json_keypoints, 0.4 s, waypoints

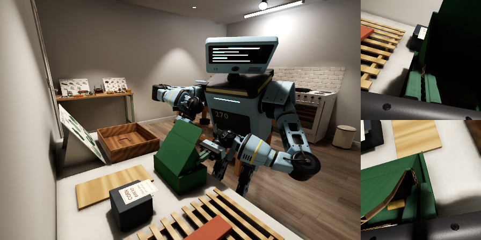R 512 -62 139, 63 -11 -77, -20 -98 -3, 2. L 545 118 111, 97 -9 -24, -9 -100 3, 3. Base. Camera 1026 519 488, -66 -69 -30, -72 69 1
{"right": {"points": [436.1, -49.1, 231.5, 514.0, -50.9, 139.5, 509.5, -72.7, 138.9]}, "left": {"points": [429.2, 129.6, 139.8, 544.2, 107.0, 111.4, 546.2, 129.9, 110.7]}, "base": [0.0, 0.0, 0.000]}

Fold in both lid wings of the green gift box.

{"right": {"points": [437.2, -49.2, 232.0, 515.4, -41.4, 139.1, 507.6, -80.9, 138.0]}, "left": {"points": [429.3, 129.2, 136.7, 544.0, 105.6, 107.8, 546.2, 129.6, 107.4]}, "base": [0.0, -0.1, 0.000]}
